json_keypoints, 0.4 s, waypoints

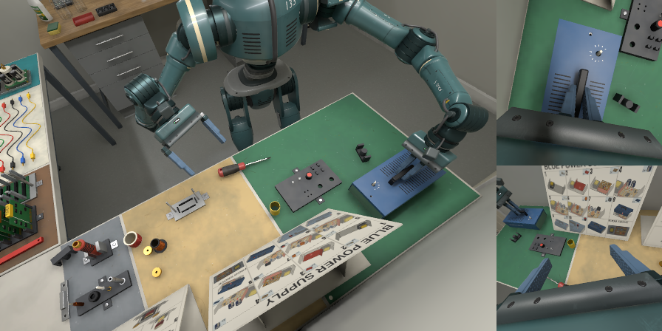R 432 -294 257, 63 43 -64, 57 -82 1, 110. L 595 241 91, 7 -34 -94, -98 -22 0, 13. Base. Camera 800 -251 747, -52 8 -85, 31 95 -9
{"right": {"points": [356.3, -346.1, 334.4, 394.9, -240.9, 256.5, 469.3, -347.5, 257.9]}, "left": {"points": [586.5, 281.3, 204.0, 578.9, 237.1, 91.5, 611.4, 244.5, 91.3]}, "base": [0.0, 0.0, 0.000]}

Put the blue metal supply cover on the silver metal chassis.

{"right": {"points": [356.1, -346.2, 334.5, 394.8, -241.0, 256.6, 469.2, -347.6, 258.0]}, "left": {"points": [586.5, 281.3, 204.0, 571.6, 235.5, 91.5, 618.7, 246.1, 91.3]}, "base": [-0.1, -0.1, 0.000]}
